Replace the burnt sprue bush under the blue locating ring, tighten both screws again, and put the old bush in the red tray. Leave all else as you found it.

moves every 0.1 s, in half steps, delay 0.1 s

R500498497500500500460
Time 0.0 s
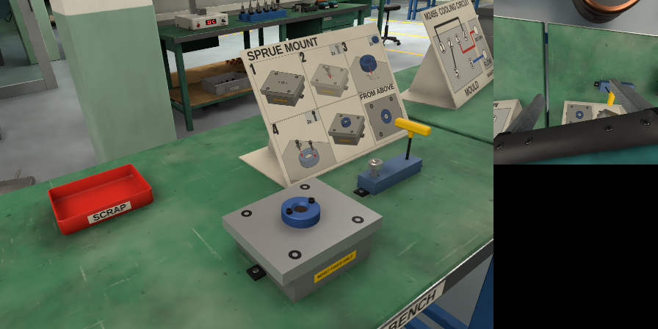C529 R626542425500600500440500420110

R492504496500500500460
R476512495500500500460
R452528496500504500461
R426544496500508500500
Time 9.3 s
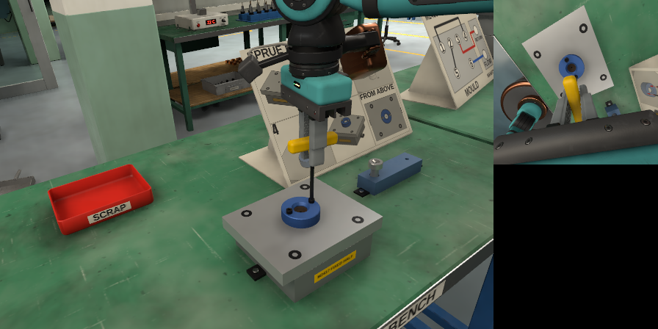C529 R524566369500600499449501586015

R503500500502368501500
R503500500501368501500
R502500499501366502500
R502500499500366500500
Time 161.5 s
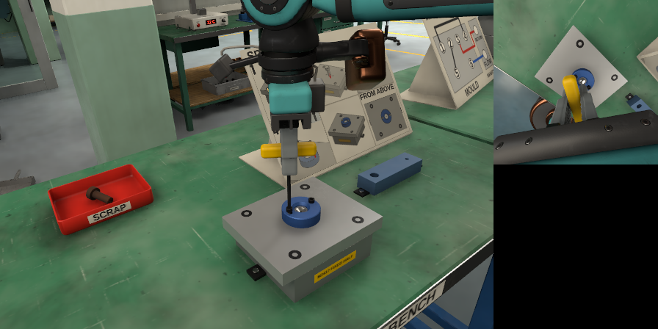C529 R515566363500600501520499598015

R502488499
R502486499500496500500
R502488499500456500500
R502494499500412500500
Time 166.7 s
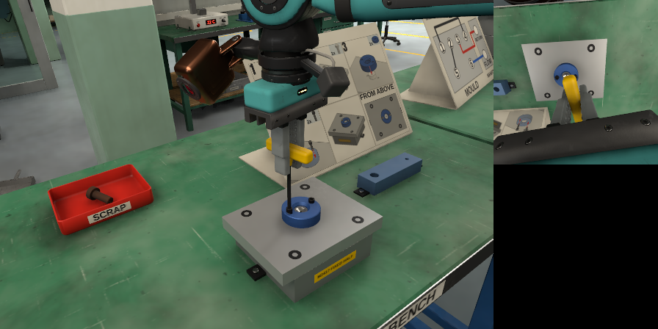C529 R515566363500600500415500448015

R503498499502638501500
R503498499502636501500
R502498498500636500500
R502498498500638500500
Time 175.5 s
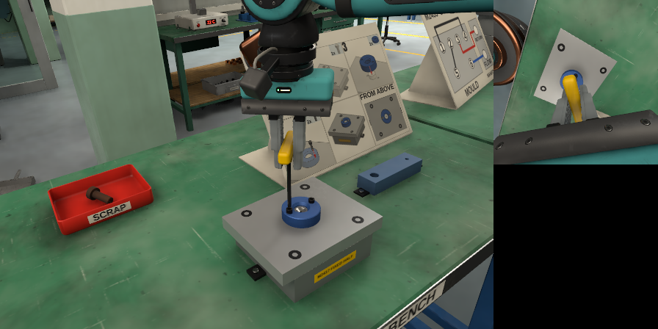C529 R515564363501600501400500506015

R502498500498362500500
R502496498498362502500
R503498499499364502500
R503498499500364500500
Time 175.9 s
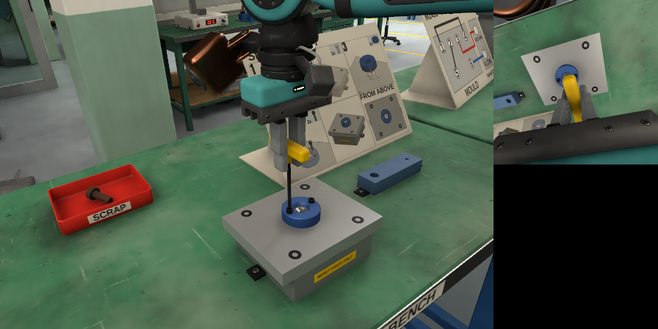C529 R515565363500600500421500439015

R501498499500362500500
R502496499499362498500
R502496499497362499500
R502496500498362500500
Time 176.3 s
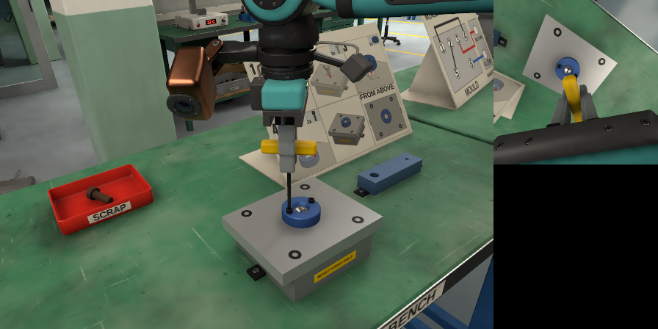C529 R515564363500600501500501400015

R502498500500362500500
R502498498500362500500
R503498499501364498500
R503498500498364499500
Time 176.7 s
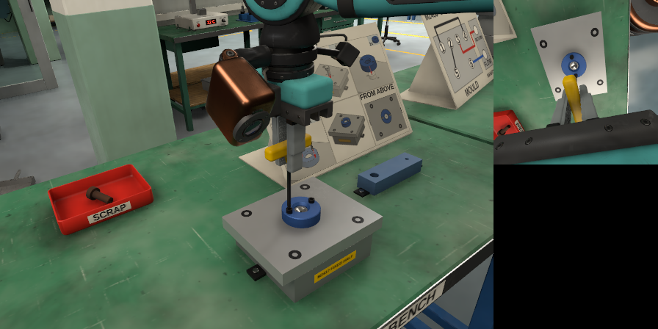C529 R515565363500600501573501432015

R503498500499362499500
R502496499499362498500
R502498499502370499500
R502500500502408500500
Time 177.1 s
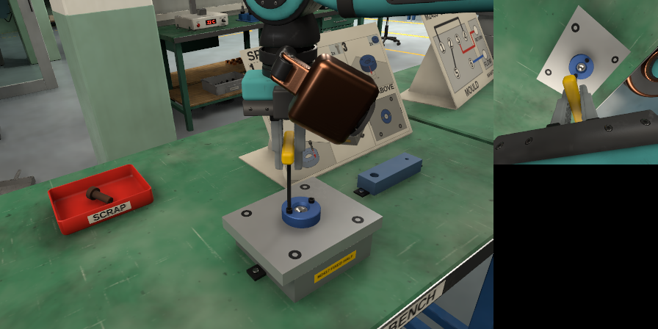C529 R515565363500600500600500505015

R502504500
R502506500500484500500
R502508499
hold
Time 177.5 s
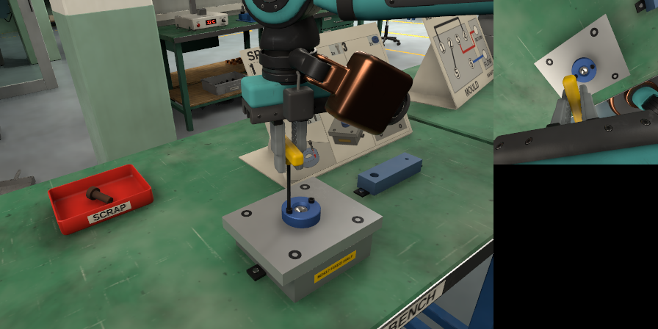C529 R515565363500600500596500526015

R502502499500500500500
hold
hold
R500498500500546500500
R500498500500590500500
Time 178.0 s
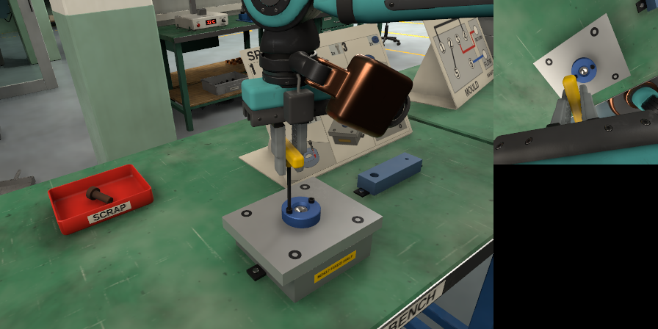C529 R515566363500600500597500526015

R500498500500626500500
R502498500500634502500
R502498500500636502500
R502498499501638502500
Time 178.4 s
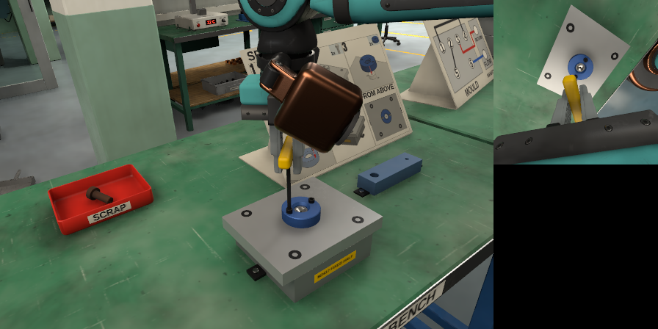C529 R515566363501600500590499457015

R502498499501638502500
R503498500501638501500
R503498499501638503500
R503498499499638502500
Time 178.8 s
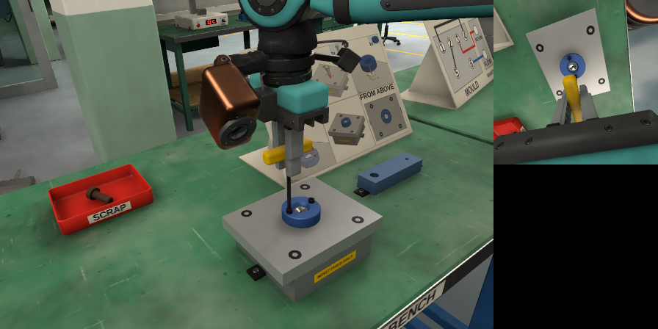C529 R515566363500600500530500405015

R502498498500638500500
R502498500500636500500
R502498500502636500500
R504498498500638500500
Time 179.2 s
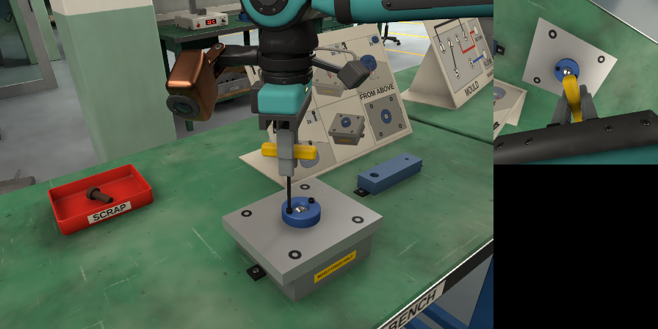C529 R515566363500600500461500408015

R503498498502638499500
R501498499500638500500
R503498499500638500500
R503498499500638500500
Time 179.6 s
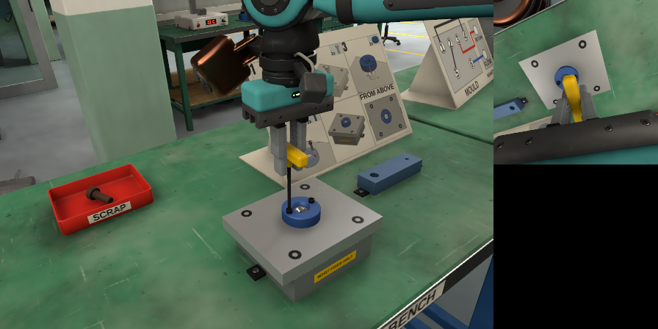C529 R515566363500600500406500466015

R502498498500638500500
R502498498500636498500
R501498498499636498500
R502498499499638498500
